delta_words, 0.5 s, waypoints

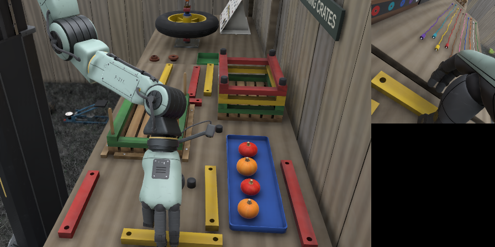R -31 579 541, 0 100 0, -8 0 -100, 57, tips 20 18 149, 31 94 150, 8 94 150, -14 49 79. Base. Camera 1483, 0 52 86, 100 0 0

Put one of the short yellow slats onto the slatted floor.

R right 1 down 35 away 3 tipaway 0 close 34t500518500i500484500m500482500r500500500 B500500500
